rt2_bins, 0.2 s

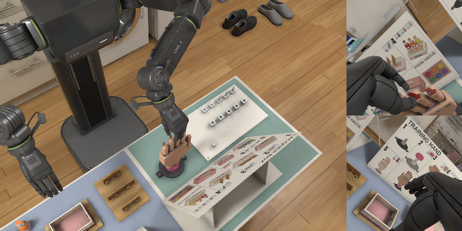R 480 -340 1045, 0 0 -100, 100 0 0, 81, tips 13 -10 103, 18 89 104, 3 90 105, -11 90 102, -24 88 86. L 588 9 1047, 1 0 -100, -100 -7 -1, 8, tips 13 -25 105, 13 -53 106, 5 -37 62, -8 -34 54, -19 -34 48. Base. Camera 921 -295 1880, -39 36 -85, 62 78 4

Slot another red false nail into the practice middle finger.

0 128 128 128 128 128 128 0 128 128 128 128 128 128 128 128 128 128 128 128 128 128 128 127 128 136 128 128 128 231 128 128 128 128 128 127 128 128 128 128 128 128 128 128 129 128 128 128
